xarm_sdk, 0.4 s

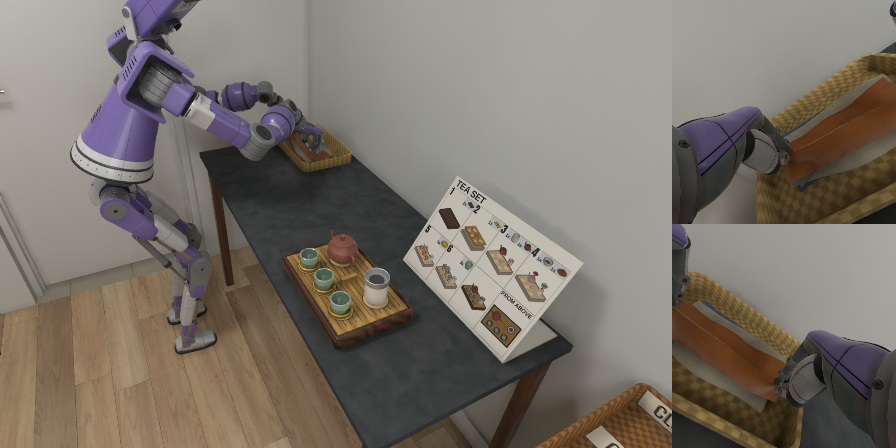R 612 -27 832, 8 0 -100, 100 1 8, 0, tips 14 36 123, 21 47 125, 7 47 122, -13 47 121. L 619 184 828, 11 0 -99, -99 -2 -11, 0, tips 15 -50 120, 23 -57 126, 4 -54 125, -13 -49 122. Base. Camera -65 -1518 1636, 38 72 -59, 89 -45 3
right.set_servo_cartesian([611.9, -27.2, 831.7, 175.4, 0.2, 90.6])
right.set_gripper_position(0)
right.move_thumb(14.2, 36.4, 122.8)
right.move_index(21.2, 47.2, 124.6)
right.move_middle(7.0, 47.5, 122.4)
right.move_ring(-12.7, 47.3, 121.4)
left.set_servo_cartesian([619.3, 183.7, 827.6, -173.4, 0.0, -89.1])
left.set_gripper_position(0)
left.move_thumb(14.7, -49.7, 120.3)
left.move_index(22.7, -56.9, 126.4)
left.move_middle(4.1, -53.8, 124.9)
left.move_ring(-12.8, -48.6, 122.0)
base.move(0.0, 0.0, 0.0)

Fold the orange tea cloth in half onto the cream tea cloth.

right.set_servo_cartesian([600.6, -26.8, 819.5, 177.8, 0.2, 90.6])
right.move_thumb(20.0, 73.5, 102.5)
right.move_index(17.9, 22.9, 110.9)
right.move_middle(5.2, 40.2, 118.3)
right.move_ring(-12.7, 47.7, 121.4)
left.set_servo_cartesian([606.0, 183.9, 818.0, -176.3, 0.2, -89.1])
left.move_thumb(20.2, -77.7, 102.5)
left.move_index(19.1, -29.8, 112.4)
left.move_middle(4.8, -42.5, 118.9)
left.move_ring(-12.8, -48.5, 122.1)
base.move(0.1, -0.1, 0.0)
